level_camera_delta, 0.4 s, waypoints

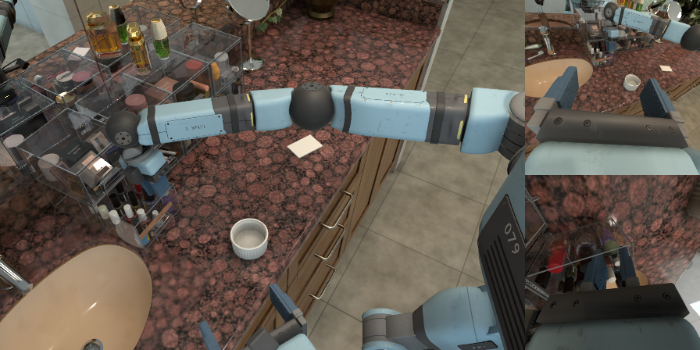R -261 744 630, 23 97 -12, 85 -26 -45, 22. L -35 536 228, -51 14 85, 86 3 51, 94. Camera 842, -1 74 67, 100 2 0

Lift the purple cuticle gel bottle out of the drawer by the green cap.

R500502500500500500491 L500500500
